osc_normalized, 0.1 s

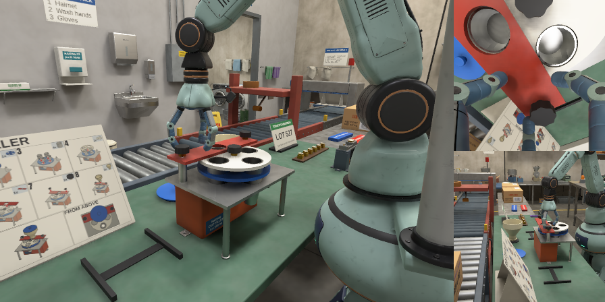R 410 75 246, 0 0 -100, -21 98 0, 70, tips 0 -39 147, 33 19 146, -46 25 147. Base. Camera 59 625 426, 41 -86 -30, -90 -44 2

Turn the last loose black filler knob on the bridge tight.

[-0.022, -0.009, -0.003, 0.000, 0.000, 0.000, 0.13, 0.000, 0.000, 0.000, 0.000, 0.000, 0.000, 0.013, -0.011, 0.000, 0.000, 0.000, 0.000]
